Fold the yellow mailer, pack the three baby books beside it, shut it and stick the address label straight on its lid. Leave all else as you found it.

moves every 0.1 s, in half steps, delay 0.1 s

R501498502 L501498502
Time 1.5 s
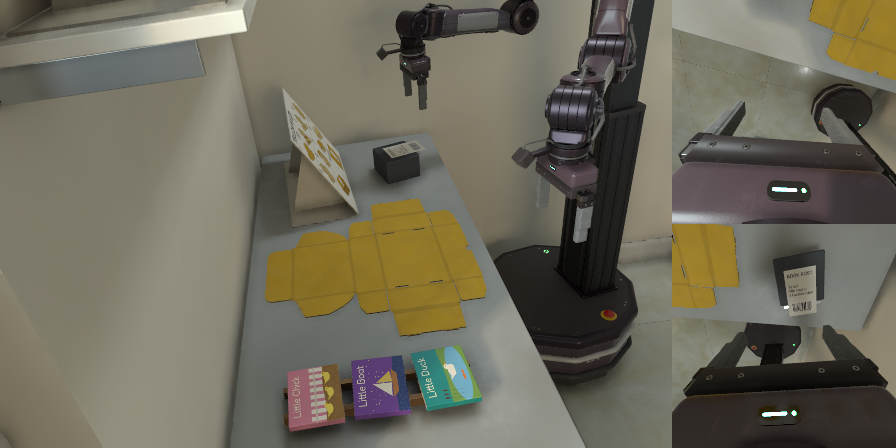C533 R537653635500600500476500597110e618611672 L583649461500600500476500597110e627603539

hold
L498494499496498499500
L494490494489496497500
L489486488480496496500
L483484488476494497500
L473480492471494498500
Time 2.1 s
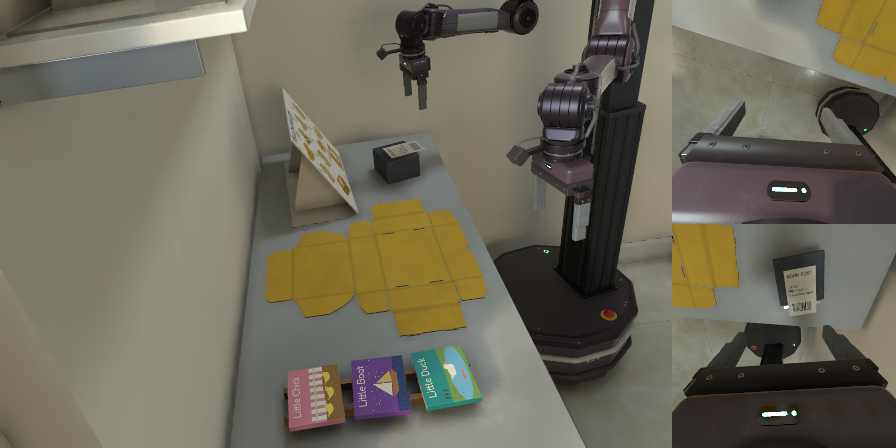C533 R537652635500600500477500597110e618611672 L581647459502600492474508596110e630604539

L463482499468496501500
R501500502 L451486510467496505500
L441492530468500509500e541498488
L434502551471504514500e548496485
L432518578477506520500e548496487
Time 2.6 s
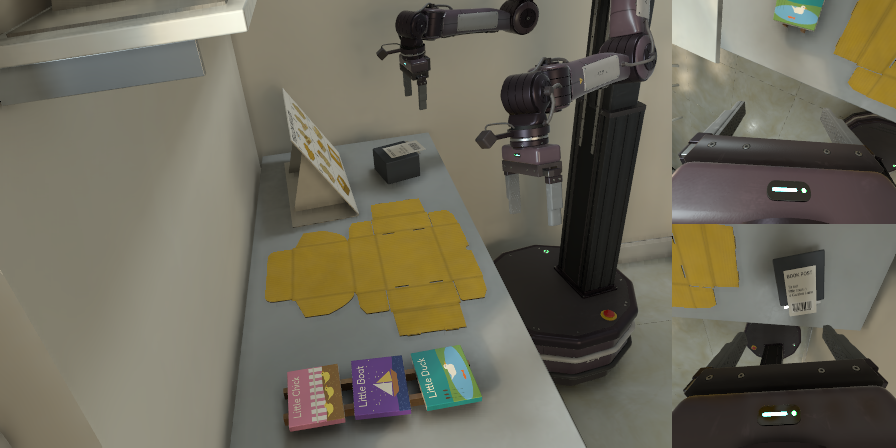C533 R537653635500600500477500597110e618611672 L569644460501593463470536589110e639604536

L437532604485510523500e547494491
L446546628495514524500e547492491
L463558650506514523500e545492491
L485568667517514520500e542492492
L508572674524512518500e542490494
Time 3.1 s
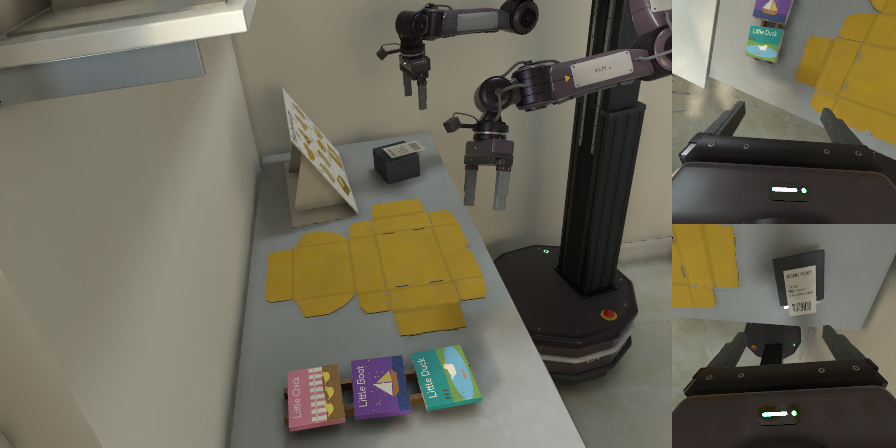C533 R537653636500600500477500597110e618611672 L553654490480587454470539587110e653602533

L529568672528510513500e539488495
L544562664529508507500e532488497
L555552650531506501500e528490498
L557540628530504499500e523492499
L551530601524502497500e519494500
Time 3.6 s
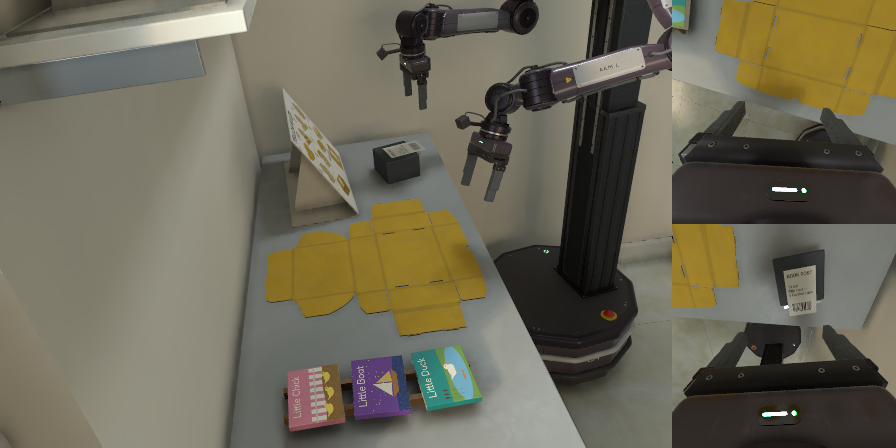C533 R537653635500600500477500597110e618611672 L561673535468593479475513596110e663598530

L540520573518502497500e512496502
L525510543e506498502
L511504518504500499500e502502501
hold
hold
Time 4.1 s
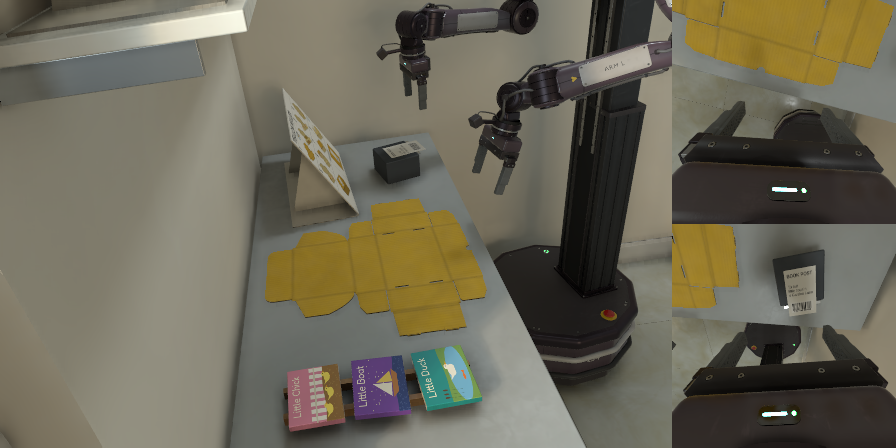C533 R537653636500600500477500597110e618611672 L570678552470595492476500597110e667596530

hold
hold
hold
L501496502
L503496503
hold
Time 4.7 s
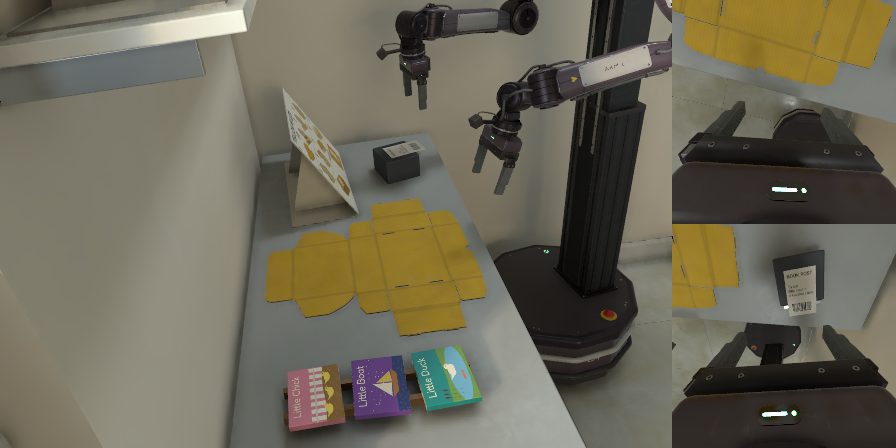C533 R537653636500600500477500597110e618611672 L570677553470595493476500597110e667597530

hold
hold
R510520516496472507460 L501498502500500500460
R517542528492444514460 L499498502500500500460
R524554539490440518460 L501498502500500500460
R526560544490452520500
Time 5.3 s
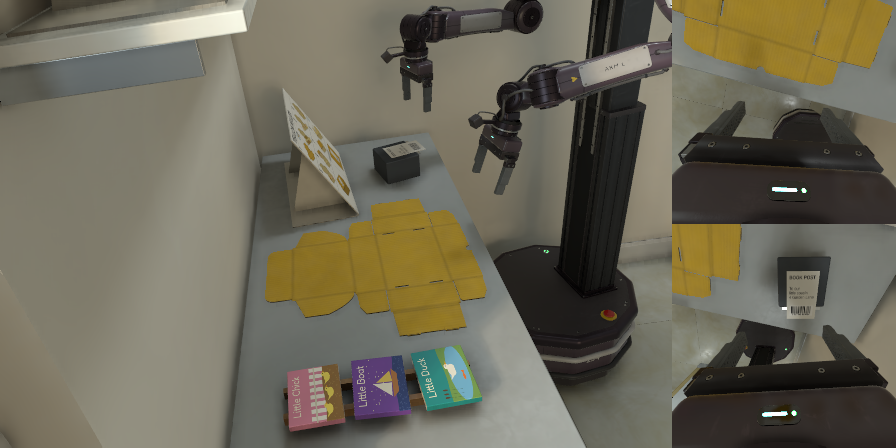C533 R538657638495600497457501590110e623611675 L570677552470595493476500597110e667597530

R523564547489492522500
R521562546489532522460 L501500502498500501460
R520556544490556520460 L499500502498500501460
R518546537491560516460 L499498502500500500460
R510526522495538509460 L502498501500500500460
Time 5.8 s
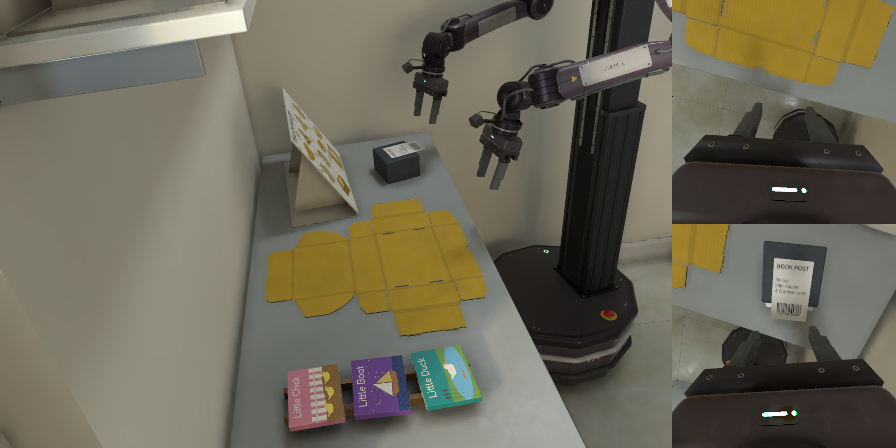C533 R544674650475596490459499591070e636606697 L570678553470595492476501597054e667596530

R504506507499514504460 L502500501500500500460
R502500501499504502460
R502500501500500500469
L502498501
hold
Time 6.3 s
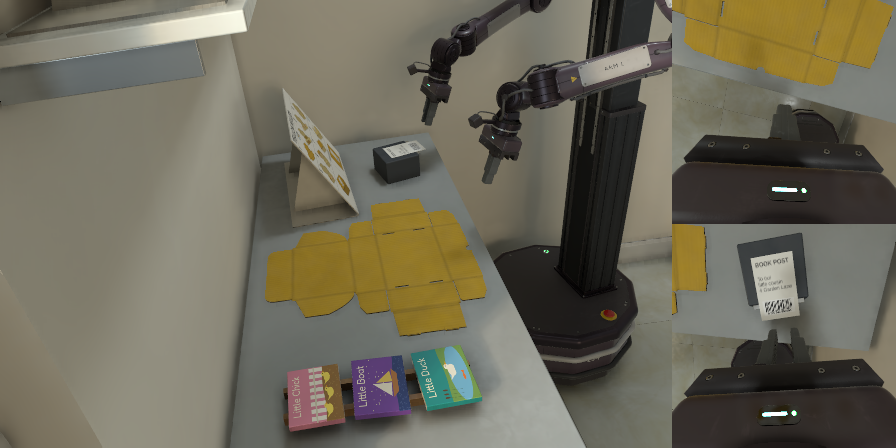C533 R546678653470595492476500597012e638604703 L570678553470595492476500597000e666597530

hold
hold
hold
hold
B501505499
B504513496
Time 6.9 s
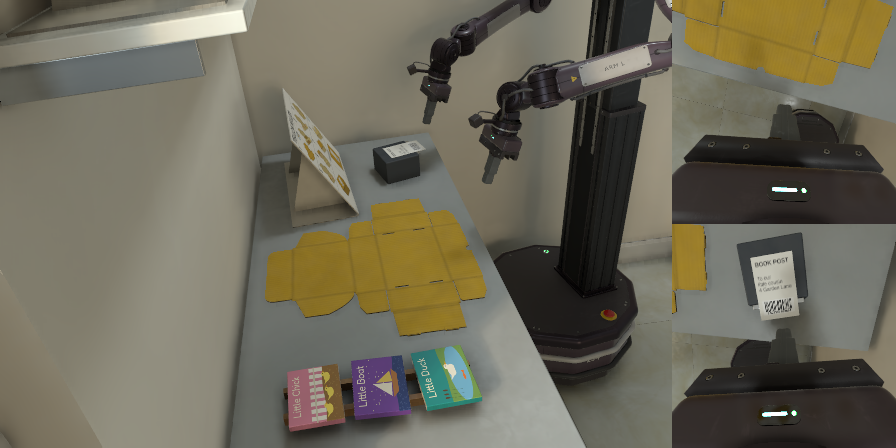C533 R546678653470595492476500597000e638604702 L570678553470595492476500597000e667597530

B507522493
B509531491
B512539489
B514545487
B516550485
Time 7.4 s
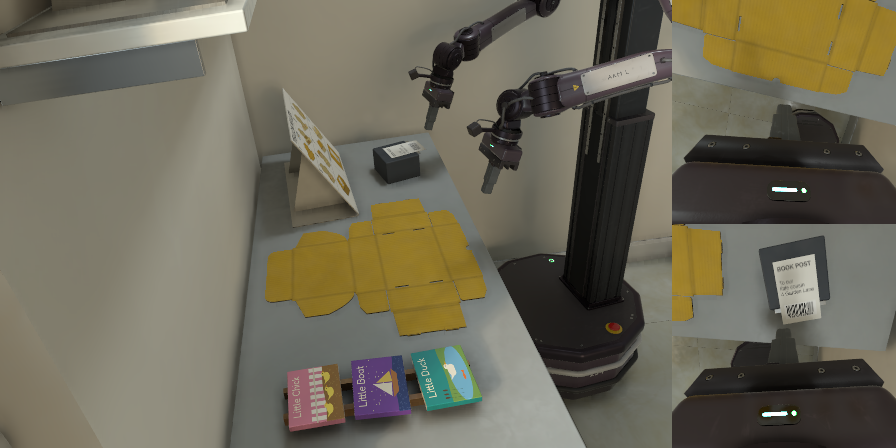C533 R545678639470595493479500598000e639604688 L567677539470595493479500598000e663597515

B517554484
B518557483
B518559483
B518559483
B517556483
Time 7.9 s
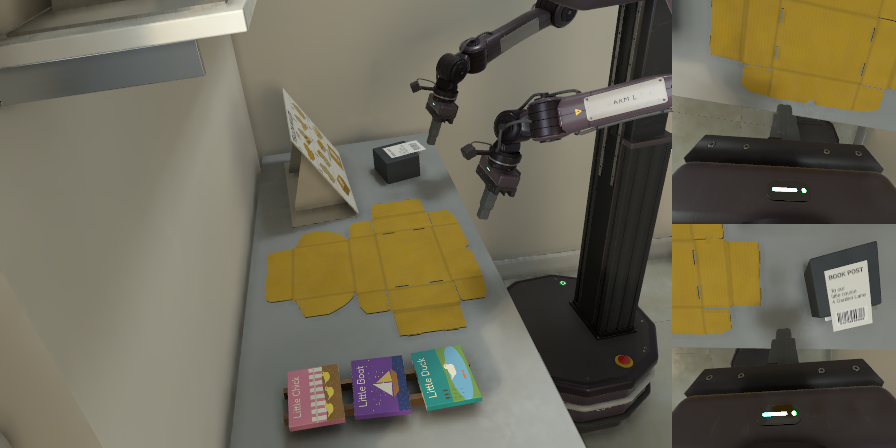C533 R544678613469595495485500599000e640604657 L558677511469595495485500599000e653597483

B516553484
B515549485
B514544487
B511537489
B508529491
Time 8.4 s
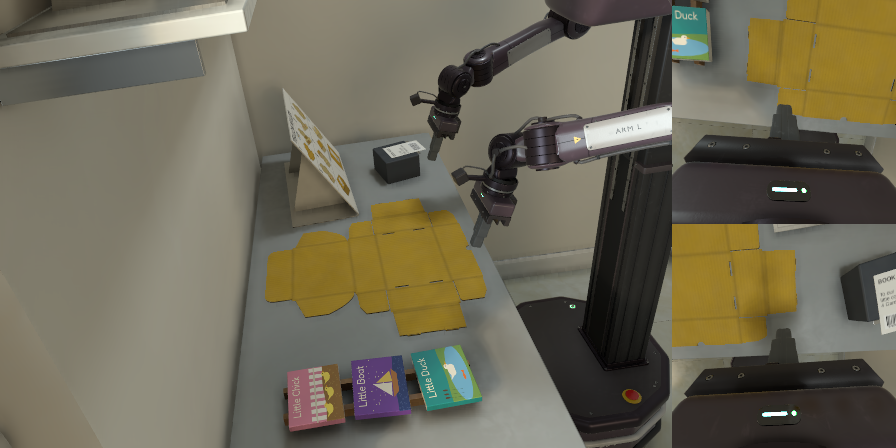C533 R541678590469595497491500600000e640604628 L550678487469595497491500600000e642597452

B506521494
B504512497
hold
hold
B500500500
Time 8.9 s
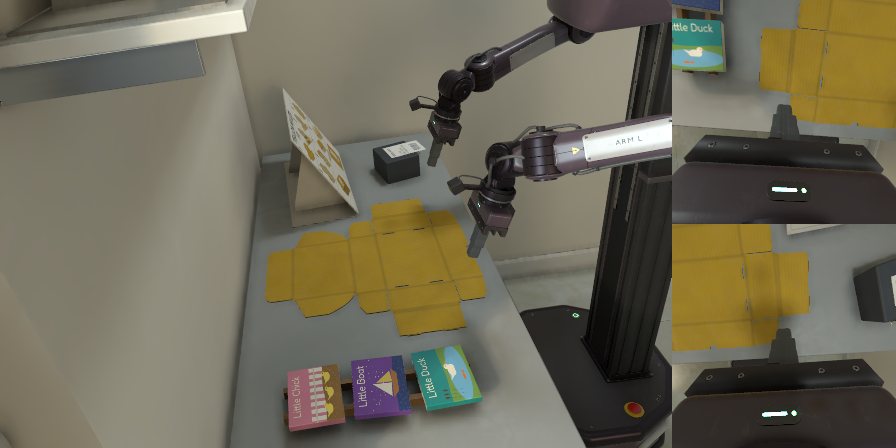C533 R540678584469595498492500600000e639604617 L547678481469595498493500600000e638597442

R502506500e496508499 L502506500e500508500
R500520496e498522500 L500522496e500522500
R500530496e498534500 L500532496e500534502
R500528498e500532500 L502528500e500534500
R502516502e500520500 L502516502e500520500
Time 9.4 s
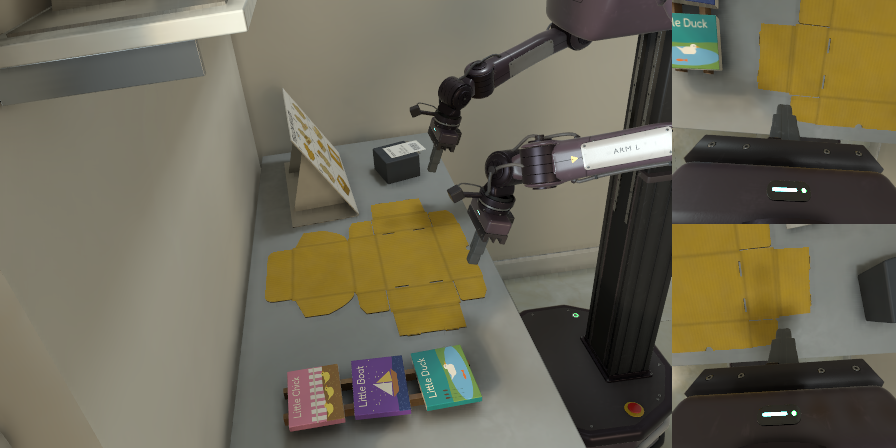C533 R540683584469595498492500600000e639608617 L547683481469595497493500600000e638601442

L502504502
hold
hold
hold
R500504500 L500504500
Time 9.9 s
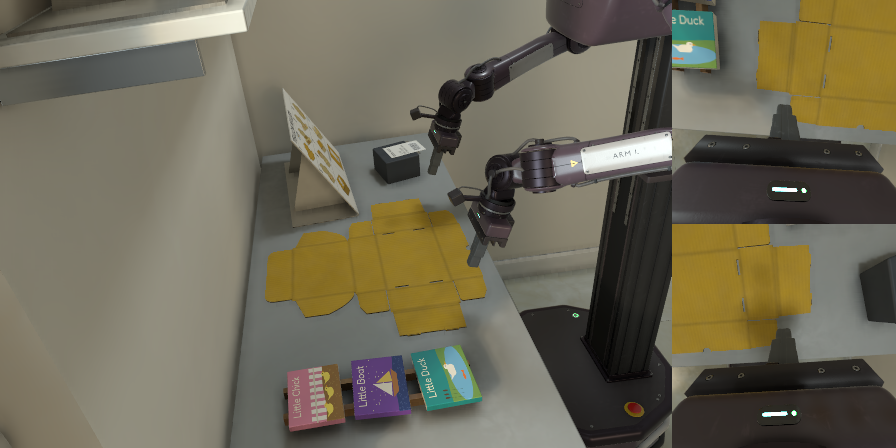C533 R540684584469595498492500600000e639611617 L547684481469595497493500600000e638603442

R502532500 L502530500
R502560500 L502558502
R500570502 L502570500
R502570500 L500570502
R502570500500502500500 L502572500
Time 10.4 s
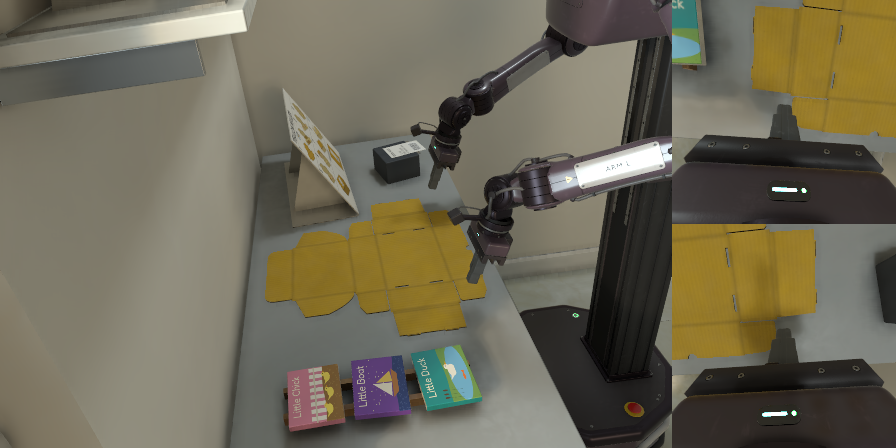C533 R540697584469595498492500600000e636612617 L547697481469595497493500600000e635605443

R502568500 L502568500500502500500
R502548498 L502548502
R502526496 L501526506
R503514492 L501512508
R503506490 L503506510
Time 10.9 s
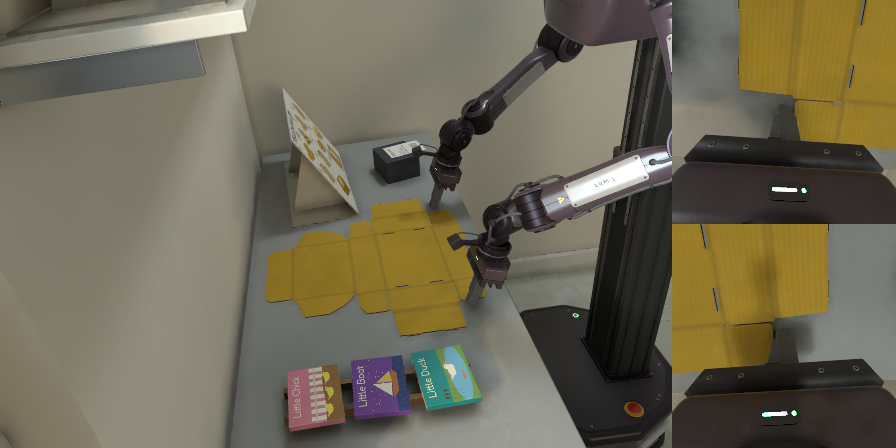C533 R540711583469595498493500600000e630614614 L547711482469595498494500600000e630608448

R503502490 L502502512
R501500490 L501500510
L501500506
L501498504502500500500
R501494494 L501494506
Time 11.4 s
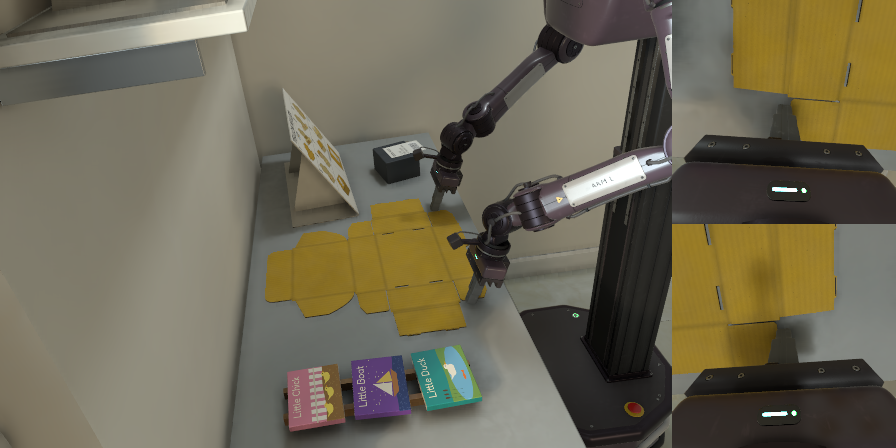C533 R540712582469595499494499600000e630615613 L547712484469595497493501600000e630609449

R507488495 L505488505
R534490498 L533490508
R564496502 L563494510
R580496502 L579496512
R574496501 L575496511e533478476
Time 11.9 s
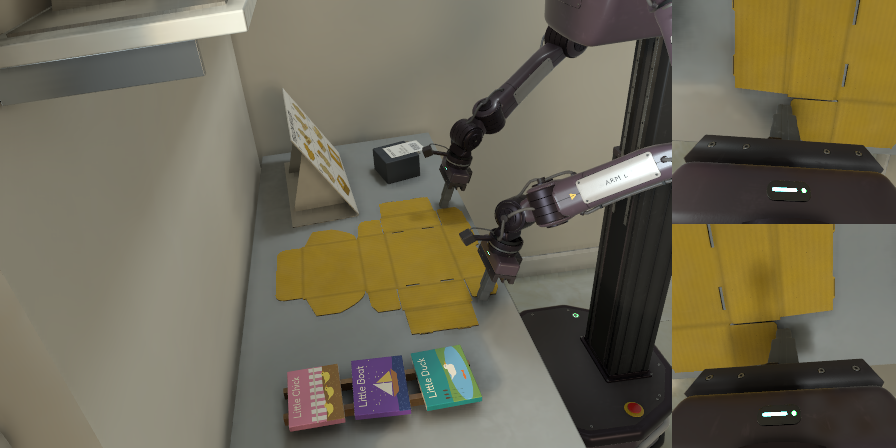C533 R549710582469595499493499600000e635613615 L555710484469595498493500600000e635607447

R546498500 L545498508
L513500506
R500500496
hold
hold
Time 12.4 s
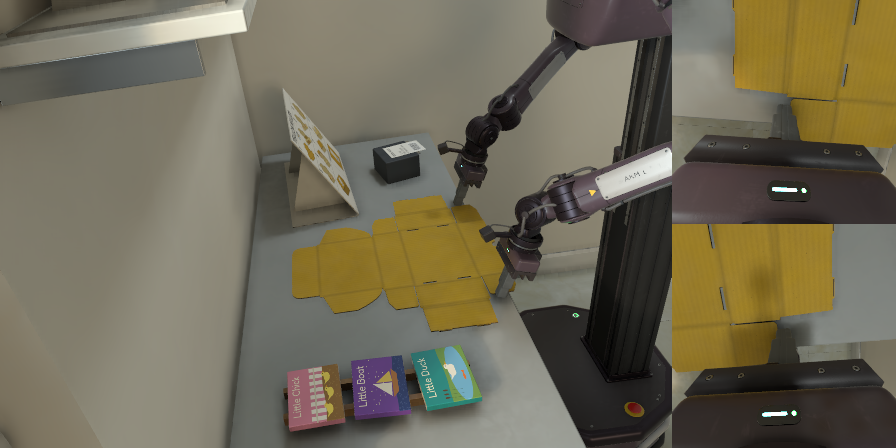C533 R557710583469595499494499600000e642610618 L563710485469595498493500600000e639604444

hold
R505490495 L503488506
R503480492 L501478508
R503470488 L500470512
R502466484 L500464518
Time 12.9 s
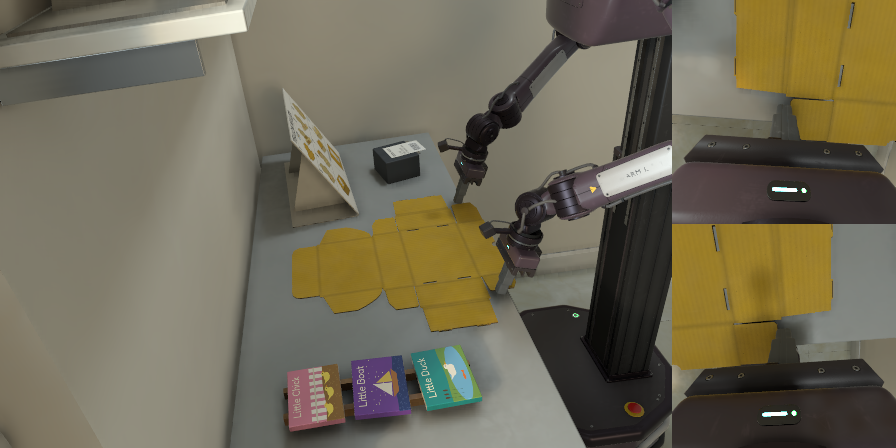C533 R557707582469595499494499600000e643609619 L563707485469595497493500600000e640603443

R503464478 L501464522
R505466474 L501466526
R506470470 L500470530
R503476474 L500476528
R502490502492498499500 L502488500506502501500
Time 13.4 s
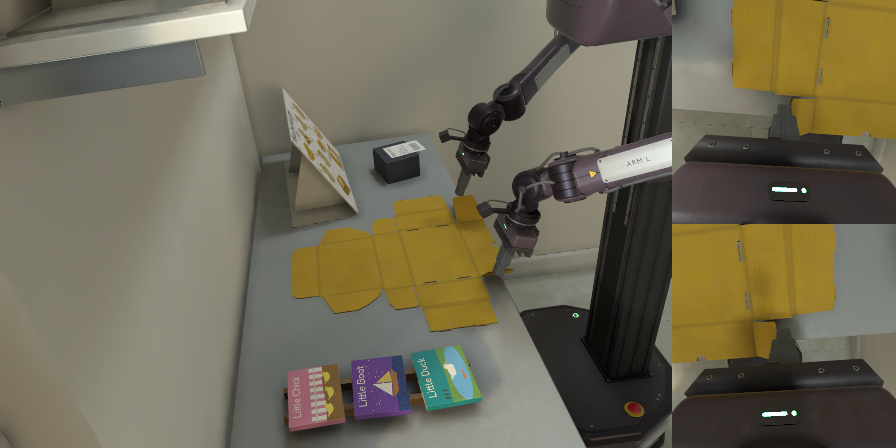C533 R557698577469595499494499600000e644608620 L563698491470595498493500600000e641602442

R498508532488496500500 L504506468512504501500
R498534544484494500500 L504534454516506502500
R501556542482494500500 L505558458518506502500
R501556526484496498500 L505556476516504502500
R499542506486496498500 L500542498514504502500
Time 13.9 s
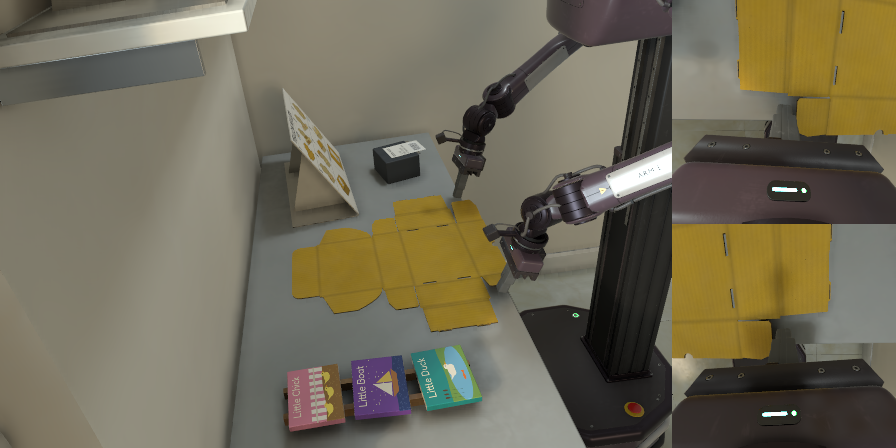C533 R557706585470594486489512599000e647608618 L564706482469594511497488599000e643600440

R502522484484494500500 L498520518514506500500
R504502470482494500500 L498500532516506500500
R504482468480494499500 L500482532520506502500
R503466472478492499500 L500468528524508503500
R504456464478492497500 L499456536524508501500
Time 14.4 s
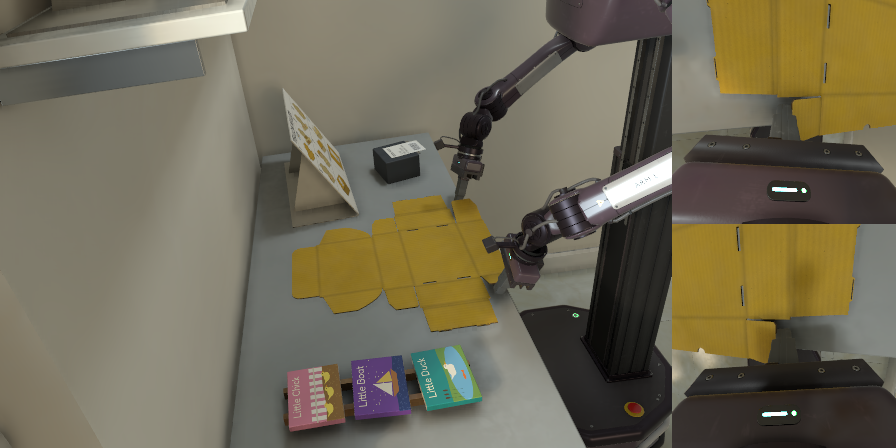C533 R557708579472591468484528595000e644609616 L563708488468591527503472596000e641602441

R506456454482494498500 L500454546518506500500e498490488
R505464444490496499500 L497462558510504501500
R506476434496498500500 L495476568
R506494432 L497494572
R506512432 L497512568
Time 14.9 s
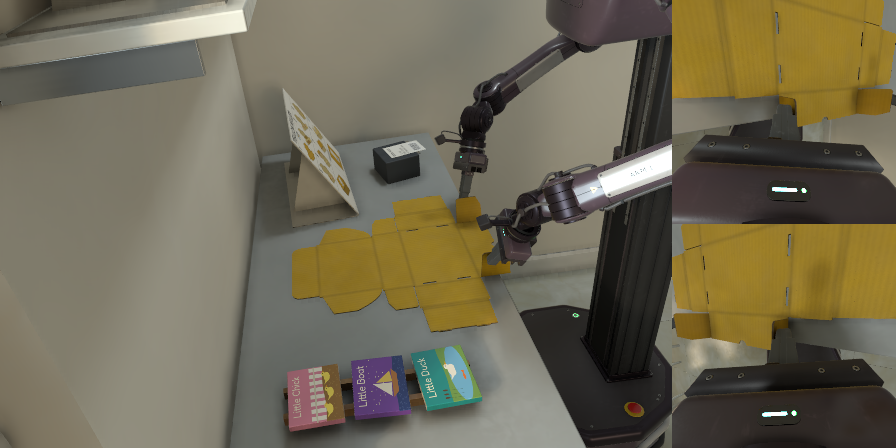C533 R558699564475587458481539590000e645609614 L562699503469587539507461592000e641601441

R504526440 L498526562
R503534448 L497532554
R503534460 L499534540
R505530474 L501530526
R503518488 L502518514
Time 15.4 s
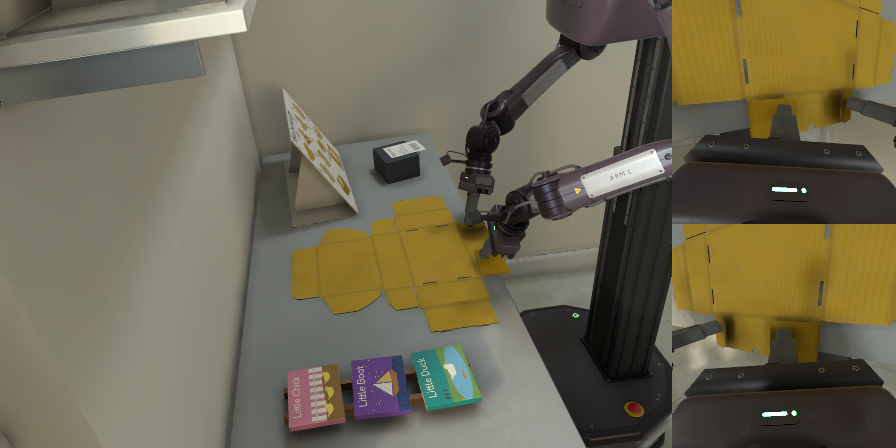C533 R558707550475587458481539590000e642612607 L561707517469587539507461592000e638609451

R504502499 L502502502
R502476518 L502476482
R499456538 L505456462
R498456560 L506454438
R492468582502502500500 L504468420498498500500
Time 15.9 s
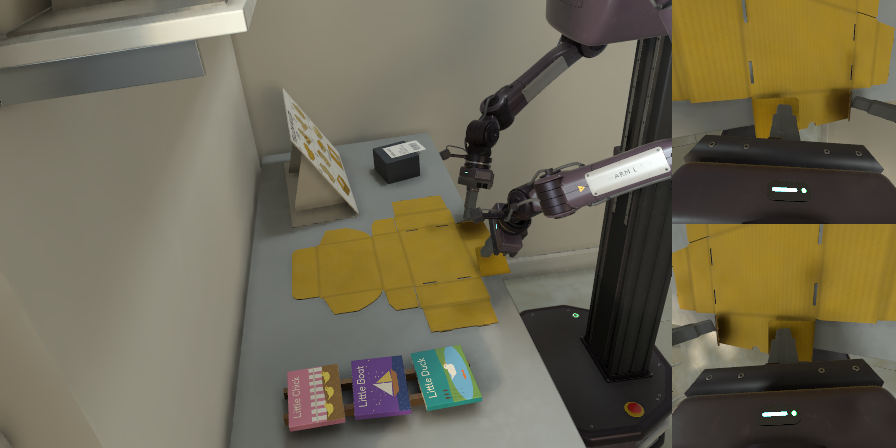C533 R558702555475587457481539590000e643611608 L561702513469587539507461592000e639607449

R468490597512504501500 L482492401488496499500
R439512599522506503500 L453512395478494497500
R400522572526508501500 L411520418474492499500
R372524536526508501500 L379524449474492499500
R359522519524508501500 L364524463474492497500e392536543
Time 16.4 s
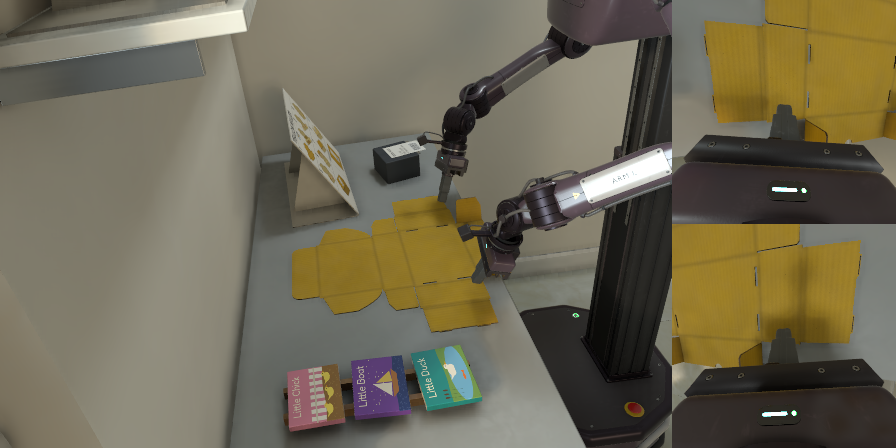C533 R541703577472592473486523596000e636612615 L548703489468592523501476597000e635604442

R361522519524510501500 L361520464474490497500e383526546
R363520519526510503500 L365518465474492499500
R375516517526508503500 L379516467476492499500
R426506511516504502500 L428506481484494500500
R479498503 L480500496
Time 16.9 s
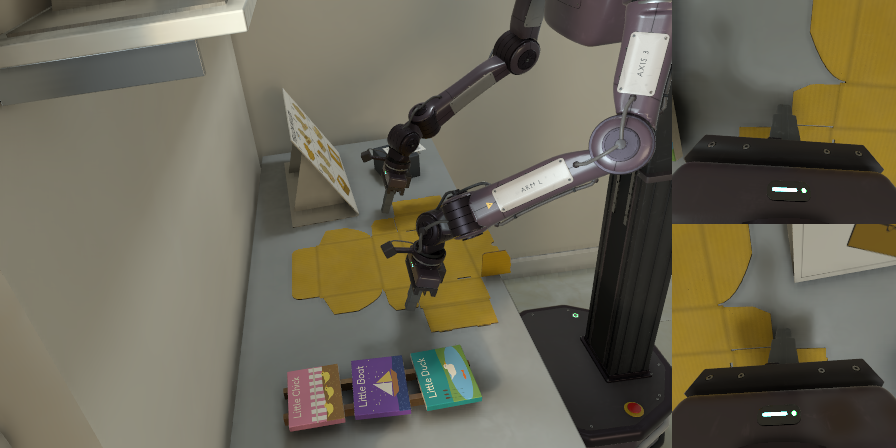C533 R504709581469595497493501600000e601616607 L511709479470595499493499600000e603610456

R506496501 L506496499
hold
hold
hold
R498502500 L498502502
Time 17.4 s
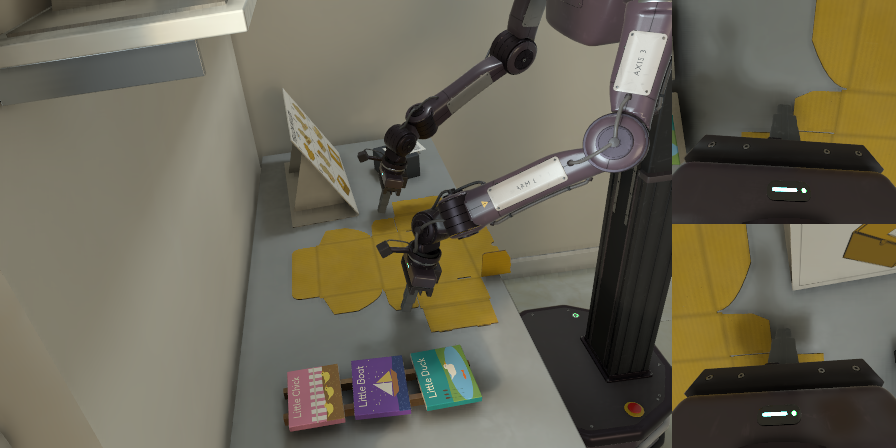C533 R504709581469595498493500600000e598615607 L511709479469595498493500600000e601610457

R500502500 L498502500
L502500500
hold
hold
hold
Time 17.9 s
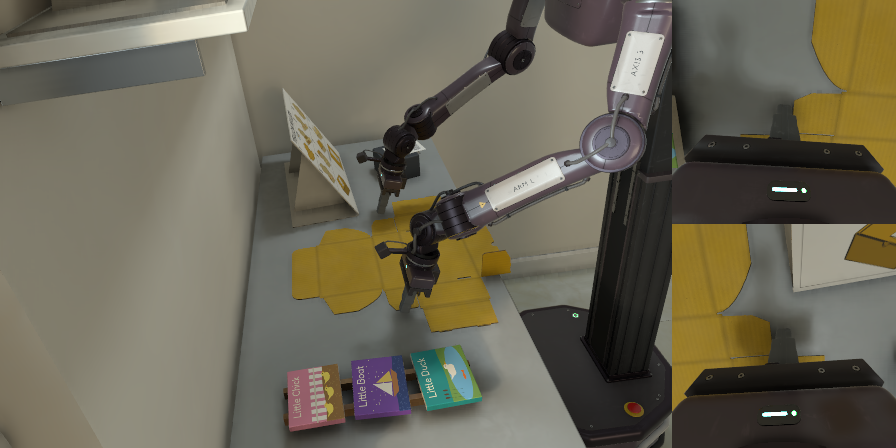C533 R503709581469595498493500600000e597615607 L510709479469595498493500600000e600610458

R500506496 L502506500
R499510492 L504510500
R499508490500498500500 L503510504
R499506490 L501506508
R501502488500500500500 L501502510
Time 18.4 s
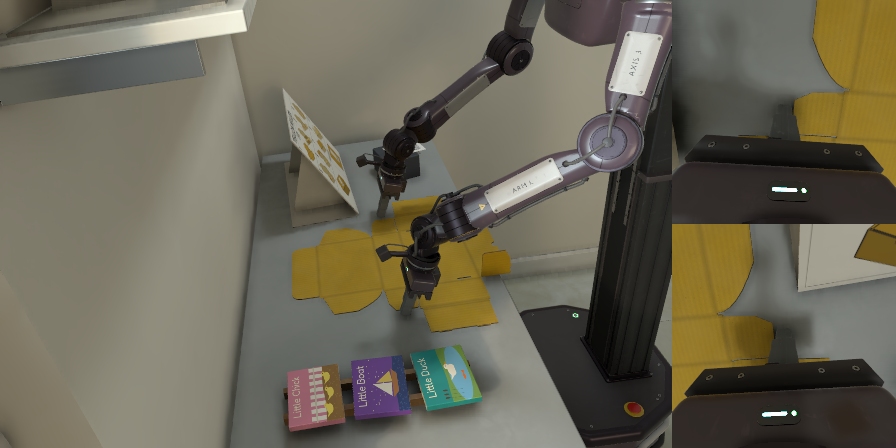C533 R503711580469595498492500600000e596615605 L510711479469595498493500600000e600610459

R503500490 L503498510
R503498492 L503498508
R502496496 L501496506
R502486496 L501486506
R503474494 L501474508
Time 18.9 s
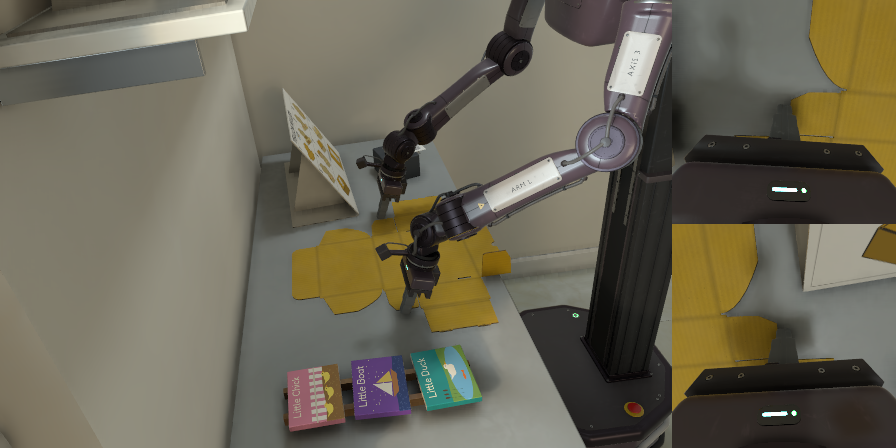C533 R503711578469595498493499600000e595615604 L510711480470595497493501600000e600610460

R503466490 L501464510
R504460484 L500460516
R505458478 L499460522
R503462474 L500462528
R504468470 L500466532
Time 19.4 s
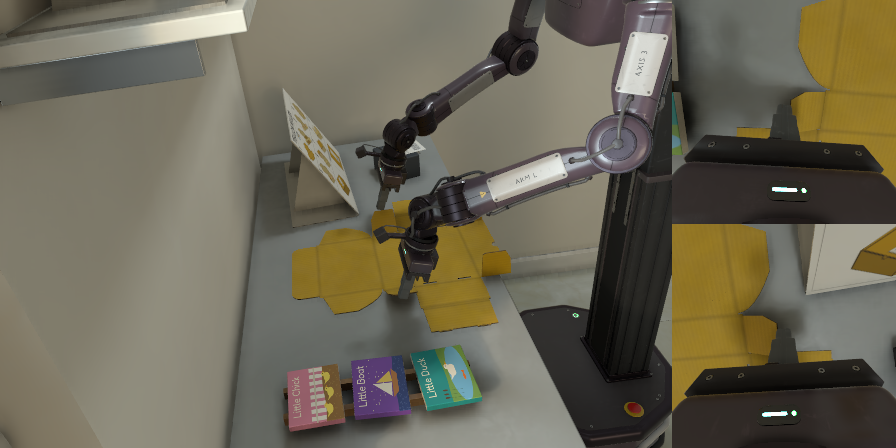C533 R503701575469595498493499600000e599616606 L510702483469595497493501600000e602610457

R503474472 L498472528
R502488500494498499500 L500486500508502501500
R500506534488496499500 L502506468514504502500
R498536548484496500500 L506536454516504502500
R497558542482494500500 L505558458516504502500
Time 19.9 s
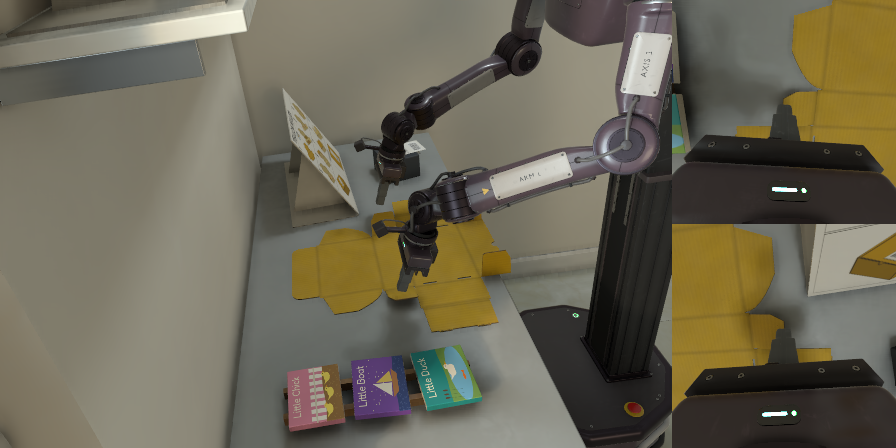C533 R503699577470595492491505599000e601616605 L510699482469595504495494600000e604610456

R499556524484494500500 L503554474514506502500
R499540506486496500500 L500540496514506502500
R504520484486496498500 L500520518516504502500
R506500468484494498500 L502500534516504502500
R504480468480494499500 L500478532520506502500
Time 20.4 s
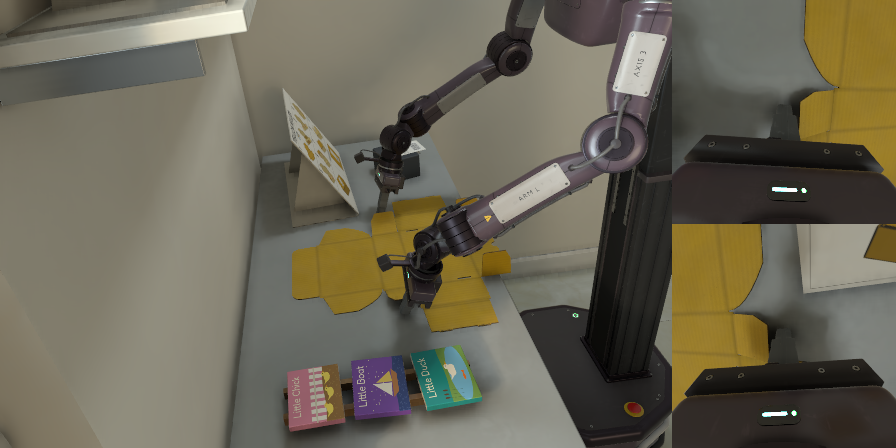C533 R503711578472593477486520597000e596615604 L510711481468593520499479598000e600610458

R503466472476492499500 L500464528524508501500
R506456465476492497500 L500456534522508501500e491492491
R506454454482494498500 L497456544518506502500
R505464446 L495464556510504501500
R506476434496498500500 L497476568
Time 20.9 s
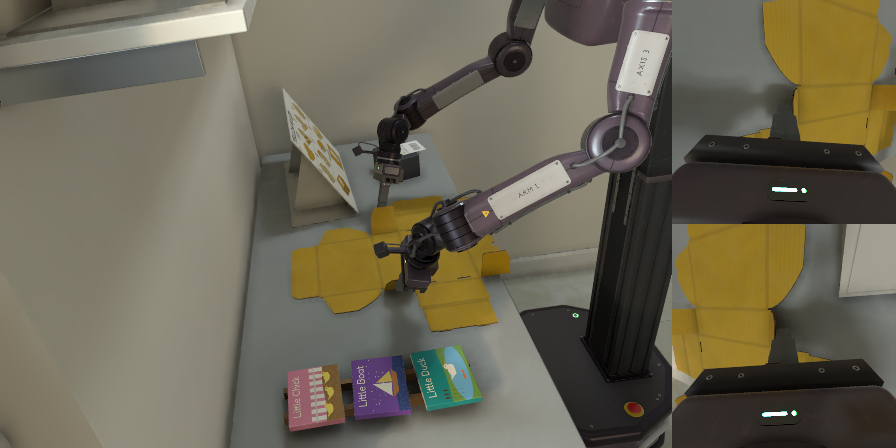C533 R503701568475587458481538591000e595615602 L509701491468587538505462592000e600609457

R509494431 L499492572
R506510432 L497510568
R505524440 L496526562
R504532448 L495532554
R505534462 L499532540
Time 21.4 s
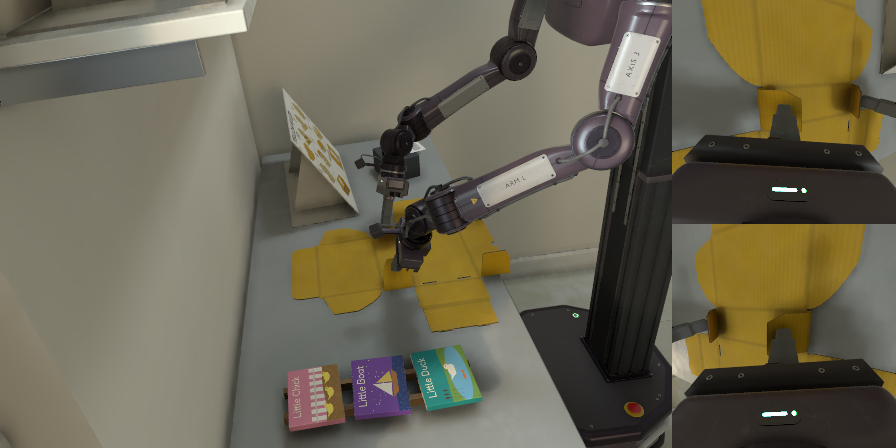C533 R505703550476587457481539590000e595615595 L508703509469587539506461592000e598611465

R505528474 L501528526
R505518489 L502518514
R502502498 L504502500
R500476516 L504476482
R499454538 L505456462
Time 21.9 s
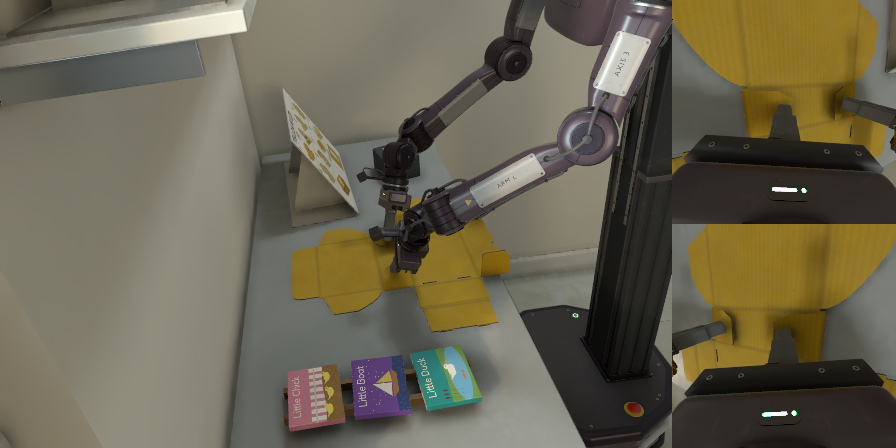C533 R505707545476587457480539590000e592614592 L508707513469587539506461592000e595611470

R498454562 L508454438
R499466585502502500500 L512466417498498500500
R514492617514506502500 L530492389488496499500
R535516641526508503500 L555516370474492499500
R567528639532510502500 L588528374468490498500
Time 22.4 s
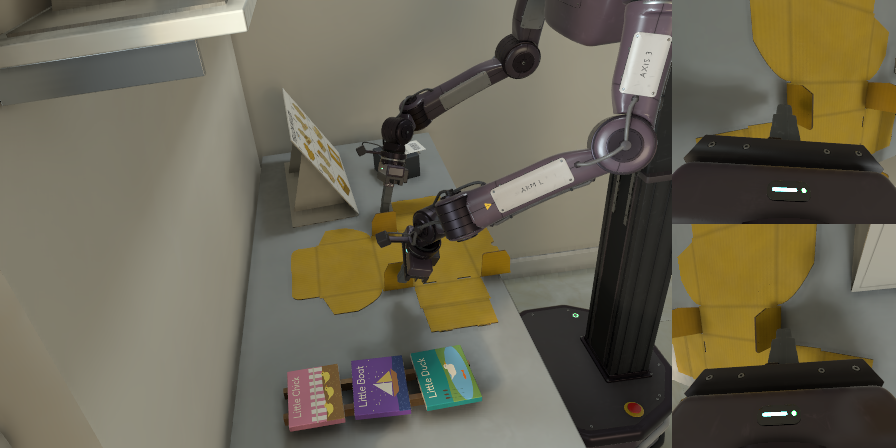C533 R506700569473590465483532593000e600616600 L512700490468589532503468595000e603611458

R597530629536512503500 L615530387466488498500
R609530625536512503500 L626530395464488497500e592474441
R601528613532510504500 L619528404466490498500
R558518568520506502500 L568516442480494499500
R517506522 L518506482
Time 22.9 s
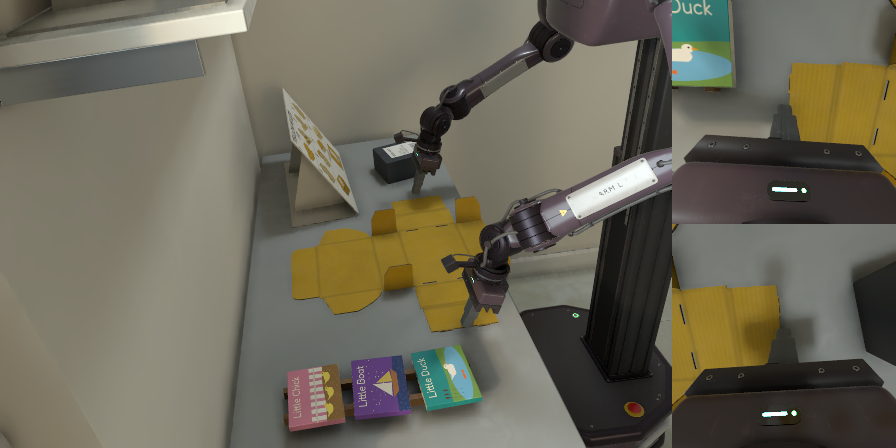C533 R532708603469595496492501600000e625614618 L543708461469595499493498600000e628605441

L496502500498500500500
hold
hold
hold
hold
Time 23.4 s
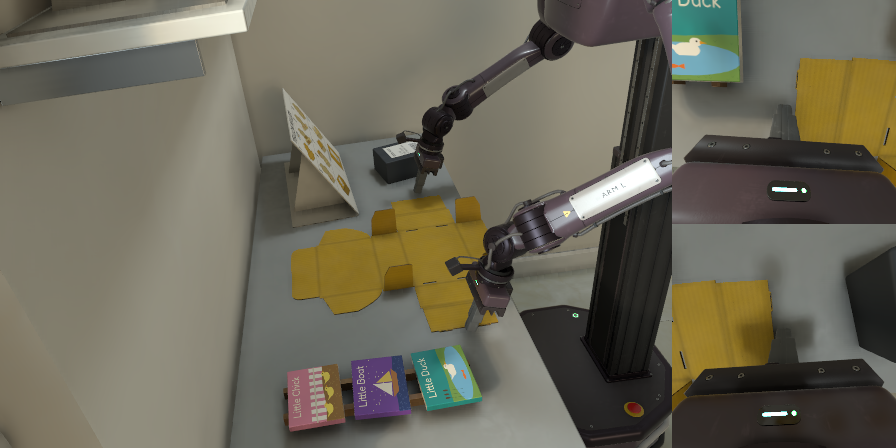C533 R532709603469595498493500600000e626614620 L542709460469595498493500600000e629604441

R504498500 L504498500
R504498500 L506496501
R504498502
hold
hold
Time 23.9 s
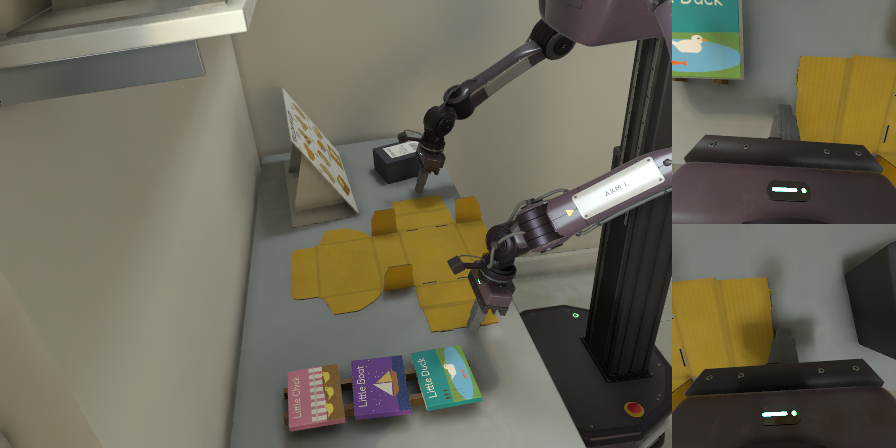C533 R532708604469595498493500600000e627613620 L543708460469595498493500600000e630604440

hold
R496500500 L500500502500498500500
R492502499502498500500 L496502503
R494508497 L496508503500498498500
R499514496 L499514506
R503514492 L501512508
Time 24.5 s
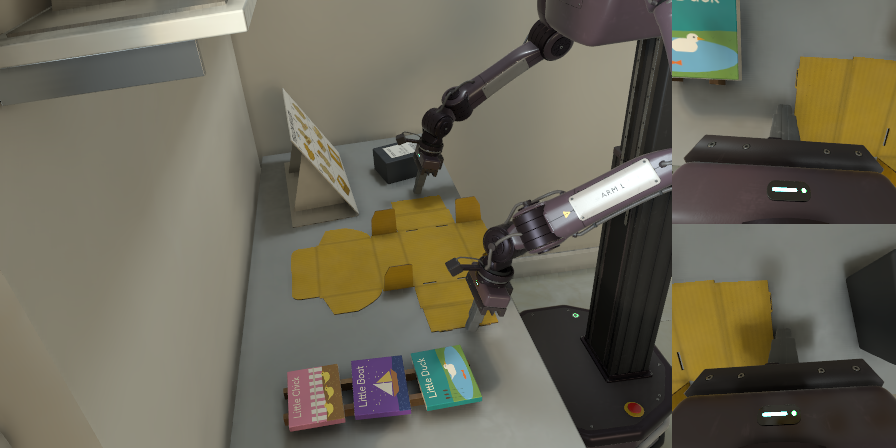C533 R531710603469595498492499600000e626614620 L543710461470595498492500600000e629605441

R503508490 L501506510
R501502490 L501502510
R501500490 L503500510
hold
R503498494 L501498508
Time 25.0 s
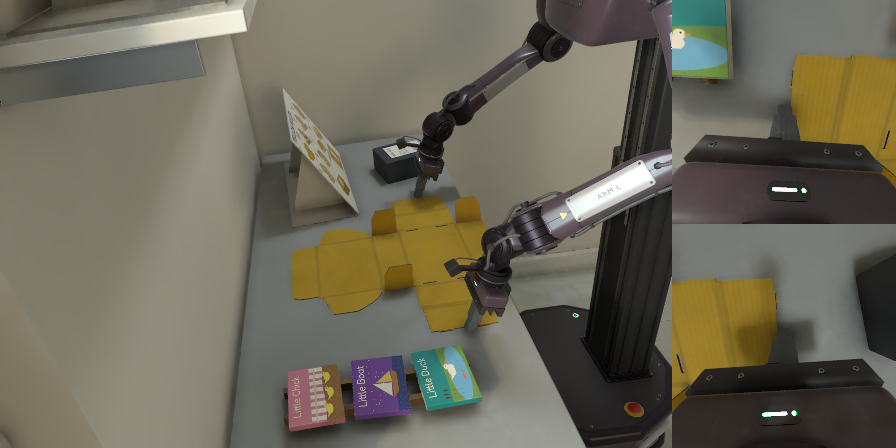C533 R531711601469595499492499600000e624614618 L542711462470595497491500600000e628606443

R503488494 L501488508
R503474492 L501474510
R504464486 L502464514
R504458480 L501458520
R505456472 L500456528
